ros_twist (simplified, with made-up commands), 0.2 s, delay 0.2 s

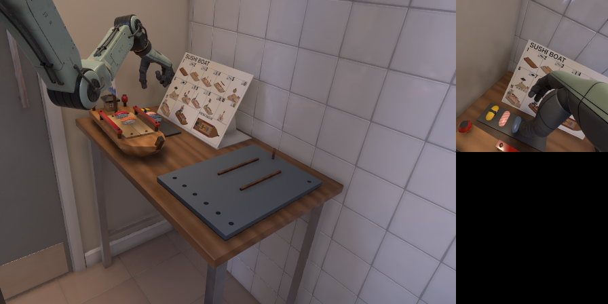R 447 572 1019, -4 23 -97, 95 32 4, 63, tips 20 15 149, 31 97 150, 8 98 150, -13 48 80. Base. Camera 230 -644 1372, 38 80 -46, 92 -37 10

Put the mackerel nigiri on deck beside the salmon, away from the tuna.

twist: {linear: {x: 0.004, y: 0.003, z: -0.194}, angular: {x: 0.01, y: 0.02, z: 0.05}}
gripper: {position: 0.063}
thumb: {thumb_x: 0.000, thumb_y: 0.000, thumb_z: 0.000}
index: {index_x: 0.000, index_y: 0.000, index_z: 0.000}
middle: {middle_x: 0.000, middle_y: 0.000, middle_z: 0.000}
ring: {ring_x: 0.000, ring_y: 0.000, ring_z: 0.000}
cmd_vel: {linear: {x: 0.000, y: 0.000}, angular: {z: 0.00}}
